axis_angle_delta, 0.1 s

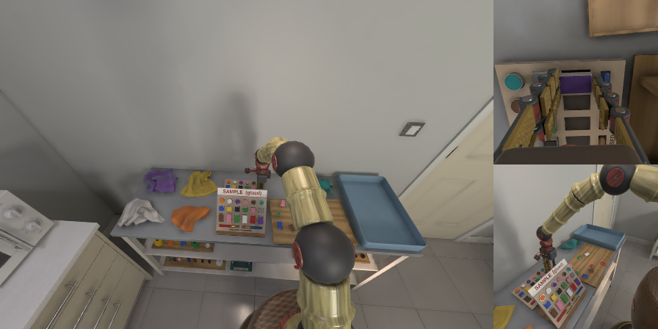R 715 -59 859, -1 0 -100, -96 27 1, 41. Base. Camera 62 174 1742, 70 -16 -69, -22 -98 0

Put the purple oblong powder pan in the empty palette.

position: 0.2 0.4 -0.2; rotation: 0.26 -0.62 -0.74 0.7; gripper: 3.5
base: 0.0 0.0 0.0
